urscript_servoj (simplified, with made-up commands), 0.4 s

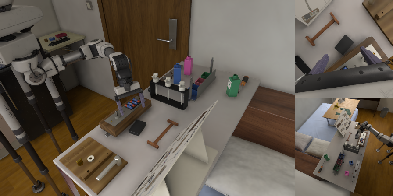R joints -61 95 82 104 85 80 -2, 779 33 108, 23 -18 -96, -67 -75 -2, 100. Torso joints 618. Base. Camera 1146 -582 679, -34 73 -59, 93 37 -7
servoj([-1.0586, 1.6609, 1.4330, 1.8094, 1.4764, 1.3887, -0.0328])
rq_move(24)
set_torso([0.618])
set_base([0.000, 0.000, 0.0000])

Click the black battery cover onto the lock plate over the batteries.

servoj([-1.0460, 1.6338, 1.5770, 1.9509, 1.8442, 1.2181, -0.8238])
set_base([0.000, 0.000, 0.0001])
